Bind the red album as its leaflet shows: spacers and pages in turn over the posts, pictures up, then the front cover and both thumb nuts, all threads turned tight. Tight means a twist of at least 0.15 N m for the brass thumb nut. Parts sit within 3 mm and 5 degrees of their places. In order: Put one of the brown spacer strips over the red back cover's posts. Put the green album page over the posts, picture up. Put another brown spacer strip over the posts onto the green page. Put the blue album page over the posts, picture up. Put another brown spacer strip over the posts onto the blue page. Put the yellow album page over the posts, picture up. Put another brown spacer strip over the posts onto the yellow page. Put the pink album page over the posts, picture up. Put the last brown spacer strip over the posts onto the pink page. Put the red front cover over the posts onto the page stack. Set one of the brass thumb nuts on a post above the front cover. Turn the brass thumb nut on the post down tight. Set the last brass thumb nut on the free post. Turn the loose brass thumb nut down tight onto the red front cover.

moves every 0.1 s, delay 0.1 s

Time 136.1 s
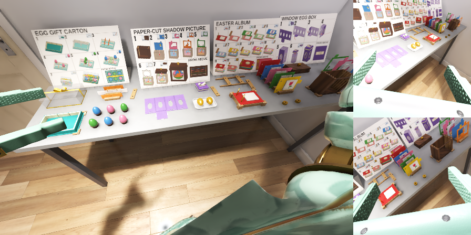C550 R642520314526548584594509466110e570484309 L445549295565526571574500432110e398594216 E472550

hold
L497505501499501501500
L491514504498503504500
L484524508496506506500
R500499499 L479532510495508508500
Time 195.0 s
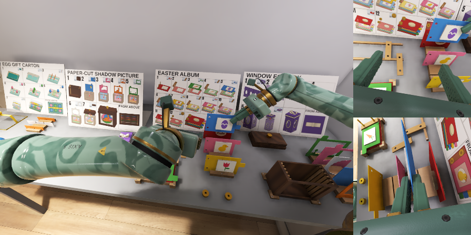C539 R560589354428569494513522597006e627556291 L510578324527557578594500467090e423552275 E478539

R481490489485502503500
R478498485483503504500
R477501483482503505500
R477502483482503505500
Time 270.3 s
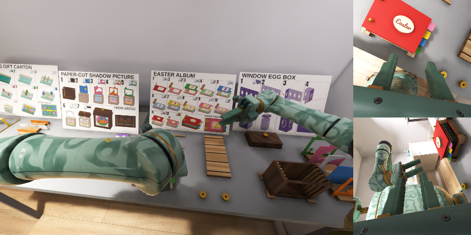C539 R545580339410513458506598517024e623566296 L496596300499592539599494515045e426551279 E478539

B521483452
B521483452
B520484456
B517487463
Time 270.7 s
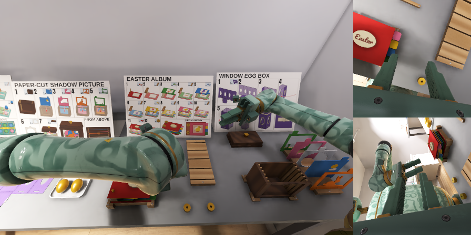C539 R545580339410512458506598517024e622566295 L496596300499592539599494515045e426551278 E478539

B511491474
B505495487
hold
hold
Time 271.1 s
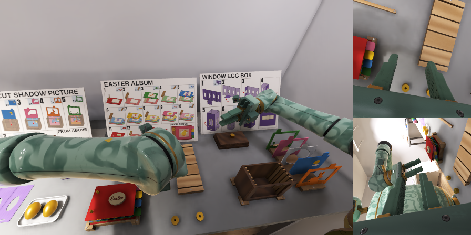C539 R545580339410512458506598517024e621566296 L496596300499592539599494515045e424551276 E478539

hold
hold
hold
hold
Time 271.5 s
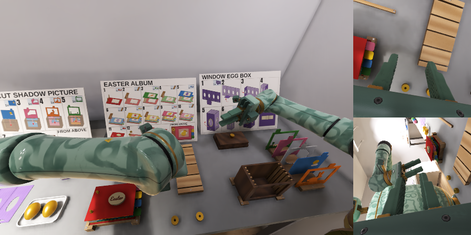C539 R545580339410512458506598517024e621566296 L496596300499592539599494515045e424551276 E478539

E504505
E518525
E537553
E552575
E554577
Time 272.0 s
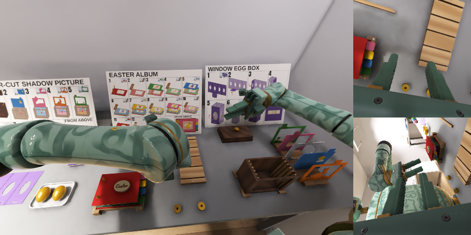C546 R554577336407512466507598516024e626563286 L502593301503592539600494507045e429548284 E483546

E540557
hold
hold
hold
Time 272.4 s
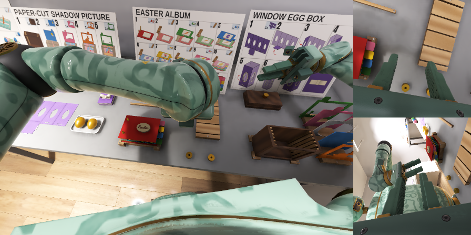C560 R571573330402512482510598515024e634558268 L514589304509592538599494490045e439543298 E492560

hold
hold
hold
L500506494497498500500
L500513487494496501500
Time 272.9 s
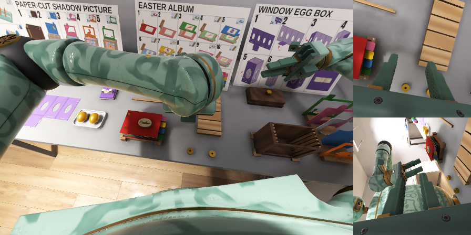C560 R572573329402512483510598515024e634558268 L515590303509593536599494491045e439544299 E493560

L501520480490494501500
L502524476488492501500
L502526474487491502500
L501527473486491502500
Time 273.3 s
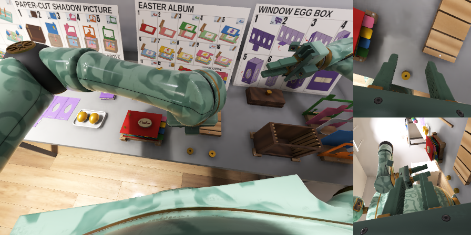C560 R572573329402513483510598515024e634558268 L516599294504598522600496503045e443547299 E493560

L502526472486491501500
L502524475487492501500e505521496
L501519480490494501500e504519496
L501514486493496501500
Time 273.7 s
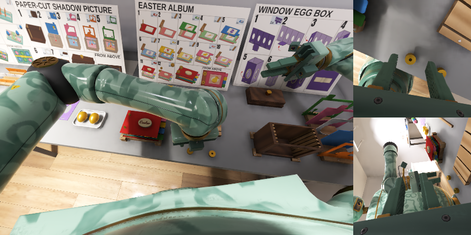C560 R572573329402513483510598515024e634558268 L516610283500600504599499515045e445555297 E493560

L500507492496497500500
hold
hold
hold
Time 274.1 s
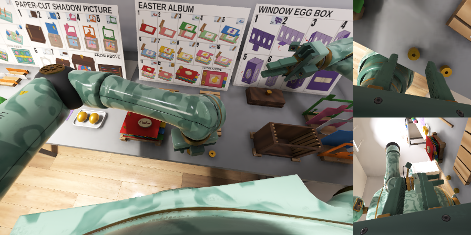C560 R572573329402512483510598515024e634558268 L516612281500600500598500517045e446556297 E493560

L501503500500504500500
L501507500500508500496
L501510500500511500500
L501512500500512500497
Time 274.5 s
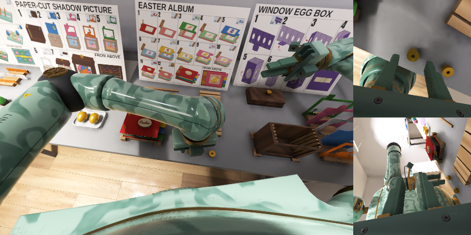C560 R572573329402512483510598515024e634558268 L517614281500600500600500507041e446559296 E493560

L501513500500511500500
L501513500500508500500
L500512500
L500510500
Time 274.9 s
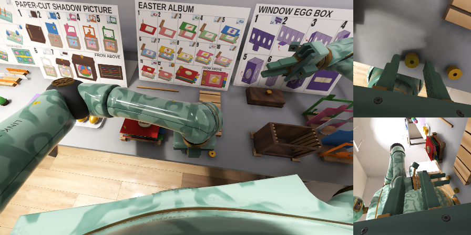C560 R572573329402512483510598515024e634558268 L517620281500600499600500496038e446564294 E493560

L500506500
L500502499501500500497
hold
L500499499500500500497
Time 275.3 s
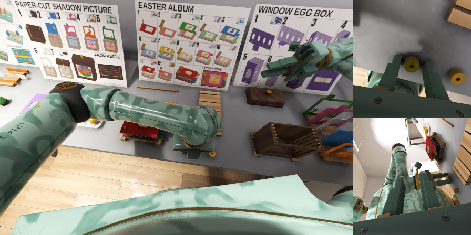C560 R572573329402512483510598515024e634558268 L517622281500600500600500496035e446566294 E493560

hold
hold
L500500500500500500468
hold
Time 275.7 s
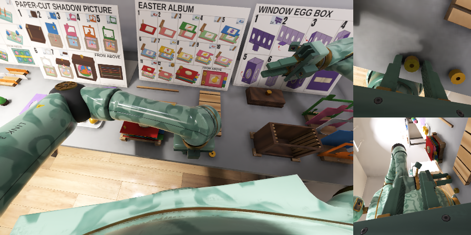C560 R572573329402512483510598515024e634558268 L517622282500600500600500496022e446565294 E493560

hold
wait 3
L499487500
L499473500500499500500
L496464501500492500500e498472509
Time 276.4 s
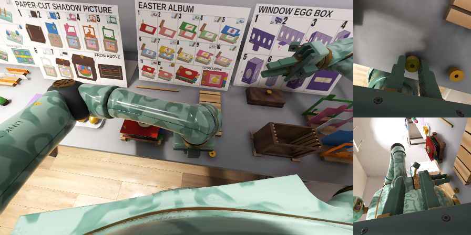C560 R572573329402512483510598515024e634558268 L517616282500600500600500496021e446561295 E493560

L493462502500485500500e496468508
L491468504500482500500
L489477506500481501500
L478483511499481501500
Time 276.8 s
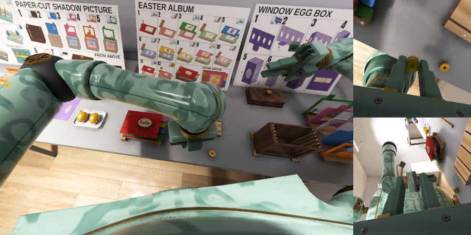C560 R572573329402512483510598515024e634558268 L514603283500600501598500520021e443549298 E493560

L467485517499481500500
L458490521500481500500
L453495523500481500500e451495490
L452498524500481500500e450499486
